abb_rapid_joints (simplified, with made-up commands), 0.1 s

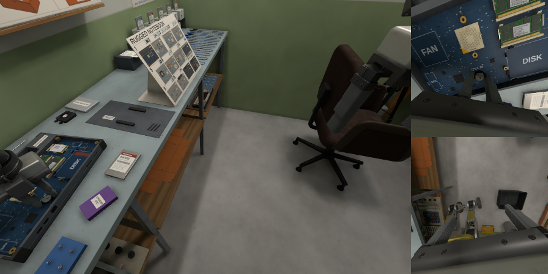R joints -14 121 38 126 -54 88 -131, 305 -265 1140, 0 0 -100, 0 -100 0, 110. L joints 73 90 -93 116 -99 73 78, 322 410 886, 0 0 -100, 77 -64 0, 25. Torso joints 438. Base. Camera 120 -2 1311, 69 -2 -72, -3 -100 0
T_ROB_R: MoveAbsJ [-13.8,120.7,37.6,125.7,-53.9,88.3,-130.8], v10, fine, tool0;
T_ROB_R: g_MoveTo 110.0;
T_ROB_L: MoveAbsJ [73.1,89.5,-92.8,116.0,-99.1,72.6,78.2], v10, fine, tool0;
T_ROB_L: g_MoveTo 25.1;
Set_torso [438.0];
Set_base [0.0,0.0,0.0];

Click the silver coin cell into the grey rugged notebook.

T_ROB_L: MoveAbsJ [73.7,89.8,-92.1,116.1,-98.4,73.7,77.9], v40, fine, tool0;
T_ROB_L: g_MoveTo 34.1;
Set_base [0.1,0.0,0.0];
